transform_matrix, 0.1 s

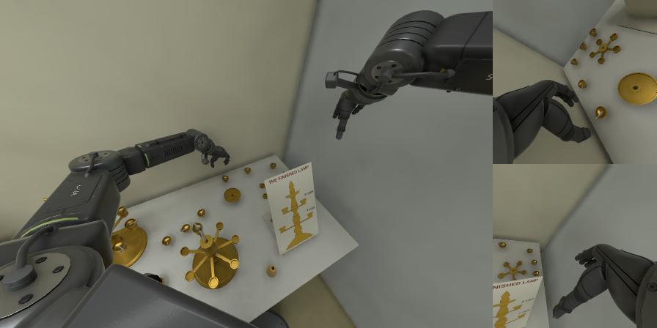R 556 -82 1206, 0 0 -100, 100 0 0, 81, tips 13 -10 103, 18 89 104, 3 90 105, -11 90 102, -24 88 86. L 607 321 878, 3 20 -98, -73 67 12, 50, tips 13 -8 104, 20 -70 105, 6 -70 105, -8 -34 55, -18 -33 50. Base. Camera 131 27 1439, 66 22 -72, 32 -95 0
right matrix: 0.000 1.000 -0.002 0.556 1.000 0.000 -0.002 -0.082 -0.002 -0.002 -1.000 1.206; gripper: 0.081; thumb: 0.013 -0.010 0.103; index: 0.018 0.089 0.104; middle: 0.003 0.090 0.105; ring: -0.011 0.090 0.102; little: -0.024 0.088 0.086
left matrix: -0.678 -0.734 0.030 0.607 -0.716 0.669 0.201 0.321 -0.167 0.115 -0.979 0.878; gripper: 0.050; thumb: 0.013 -0.008 0.104; index: 0.020 -0.070 0.105; middle: 0.006 -0.070 0.105; ring: -0.008 -0.034 0.055; little: -0.018 -0.033 0.050
base: 0.000 0.000 0.000

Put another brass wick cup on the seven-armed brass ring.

right matrix: 0.000 1.000 -0.001 0.556 1.000 0.000 -0.002 -0.082 -0.002 -0.001 -1.000 1.206
left matrix: -0.534 -0.838 0.112 0.626 -0.811 0.545 0.214 0.316 -0.240 0.024 -0.970 0.814; middle: 0.006 -0.070 0.106; little: -0.018 -0.033 0.049
